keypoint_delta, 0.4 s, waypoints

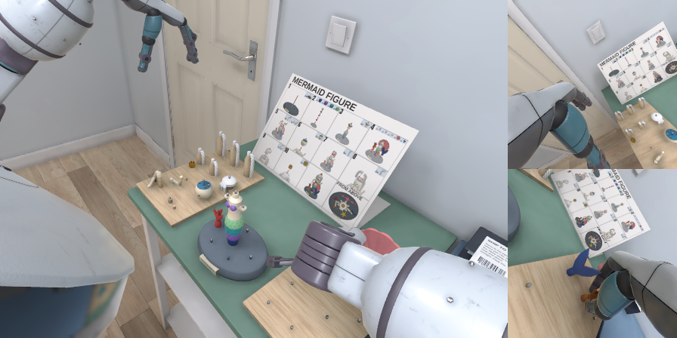R 253 565 391, 41 91 -6, 39 -12 91, 5, tips 22 40 153, 24 76 155, 9 54 93. L -195 280 807, 0 100 0, -74 0 -67, 119, tips 21 14 152, 30 -130 154, 6 -130 154. Camera 609, 5 60 80, 100 -8 0

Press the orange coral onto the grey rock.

R500500500502499504498501496t500504500i500495500m500500500
